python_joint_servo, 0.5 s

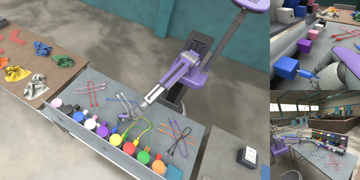R joints 15 73 158 -45 -41 111, 759 -268 53, 54 0 -84, 2 -100 1, 0, tips 12 42 122, 16 58 121, 7 34 74, -8 28 67, -17 31 58. Torso joints 704. Base. Camera 1140 46 1309, -50 -25 -83, -52 85 6
arm.servo_j([0.262, 1.267, 0.158, -0.783, -0.717, 1.944])
arm.gripper.move(0.000)
arm.move_thumb(0.012, 0.042, 0.122)
arm.move_index(0.016, 0.058, 0.121)
arm.move_middle(0.007, 0.034, 0.074)
arm.move_ring(-0.008, 0.028, 0.067)
arm.move_little(-0.017, 0.031, 0.058)
torso.move(0.704)
base.move(0.000, 0.000, 0.000)

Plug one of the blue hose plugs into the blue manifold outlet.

arm.servo_j([0.253, 1.272, 0.170, -0.780, -0.714, 1.943])
arm.move_thumb(0.019, 0.072, 0.105)
arm.move_index(0.022, 0.030, 0.110)
arm.move_middle(0.007, 0.033, 0.070)
arm.move_ring(-0.008, 0.028, 0.064)
arm.move_little(-0.016, 0.031, 0.057)
base.move(0.000, 0.000, 0.001)
